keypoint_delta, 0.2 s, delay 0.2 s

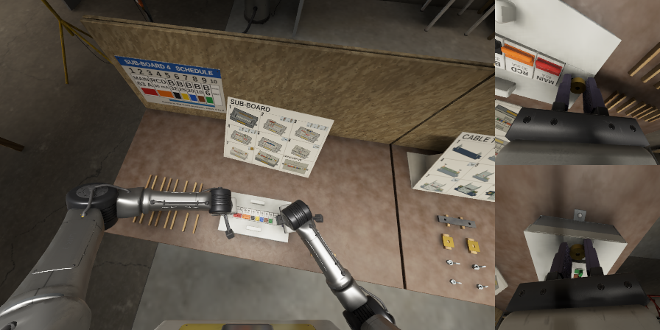R 153 801 74, 0 100 -1, 16 -1 -99, 24. L -86 801 116, 1 100 0, -100 1 -10, 23. Base. Head 0 69. Camera 890, 0 93 36, 100 0 0

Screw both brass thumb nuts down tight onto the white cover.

R499500499517501490479501510 L497500500509500520488500484 B500500500
